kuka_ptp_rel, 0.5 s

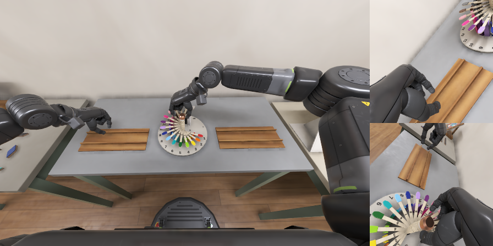R joints 98 28 -98 95 104 -48 -15, 461 18 993, 0 0 -100, 21 98 0, 28, tips 15 17 124, 15 77 126, 6 44 74, -10 40 66, -21 39 59. L joints 101 87 -103 124 75 -52 22, 401 336 974, 0 0 -100, -94 34 0, 9, tips 15 -30 124, 15 -64 126, 7 -43 74, -10 -40 66, -21 -39 59. Torso joints 307. Base. Head 0 49. Camera 84 1 1393, 64 0 -77, 0 -100 0

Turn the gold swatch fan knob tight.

R: PTP_REL {A1 0.16, A2 -2.84, A3 -0.11, A4 -0.30, A5 -1.64, A6 0.60, A7 3.25}
R: GRIP(23.5)
R: SET_thumb({thumb_x 0.4, thumb_y 2.9, thumb_z 0.1})
L: PTP_REL {A1 -0.03, A2 0.08, A3 -0.02, A4 -0.10, A5 0.12, A6 0.10, A7 -0.20}
L: GRIP(9.1)
